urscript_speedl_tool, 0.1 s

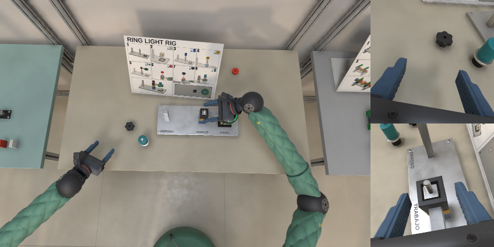R 100 966 301, -77 64 1, 2 0 100, 62. L -350 1009 151, 37 55 75, 90 -1 -44, 70. Base. Camera 1106, 1 97 25, 100 -1 0

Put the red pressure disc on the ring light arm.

speedl(in_tool([-0.029, 0.066, -0.193, -0.15, 0.00, 0.10]), a=5) # right
rq_move(112) # right
speedl(in_tool([0.000, 0.000, 0.000, 0.00, 0.00, 0.00]), a=5) # left
rq_move(94) # left
set_base([0.000, 0.000, 0.00])
